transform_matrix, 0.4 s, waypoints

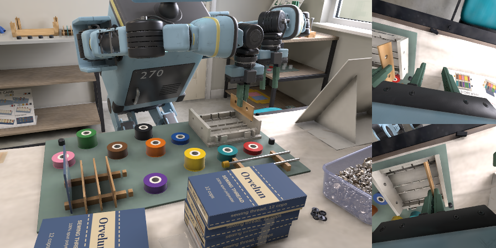R 457 113 98, 5 -1 -100, 17 99 0, 3. L 426 254 127, 16 -3 -99, 16 99 0, 40. Base. Camera 1150 -496 454, -78 45 -44, 49 87 2
right matrix: -0.985 0.166 0.047 0.457 0.166 0.986 -0.007 0.113 -0.047 0.001 -0.999 0.098; gripper: 0.003
left matrix: -0.974 0.159 0.163 0.426 0.157 0.987 -0.026 0.254 -0.165 0.000 -0.986 0.127; gripper: 0.040
base: 0.000 0.000 0.000

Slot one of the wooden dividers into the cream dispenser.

right matrix: -0.984 0.167 0.057 0.458 0.167 0.986 -0.005 0.113 -0.057 0.005 -0.998 0.090; gripper: 0.000
left matrix: -0.974 0.159 0.163 0.426 0.157 0.987 -0.027 0.254 -0.165 0.000 -0.986 0.127
